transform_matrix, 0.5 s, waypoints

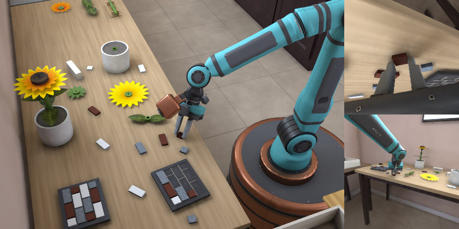R 563 -174 20, 50 19 -84, -35 94 0, 24. Camera 1146 567 1017, -43 -58 -69, -80 59 0
matrix: -0.791 -0.352 0.501 0.563 -0.296 0.936 0.190 -0.174 -0.535 0.002 -0.845 0.020; gripper: 0.024

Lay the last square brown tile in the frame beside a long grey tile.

matrix: -0.795 -0.341 0.502 0.566 -0.287 0.940 0.184 -0.171 -0.534 0.002 -0.845 0.037; gripper: 0.022
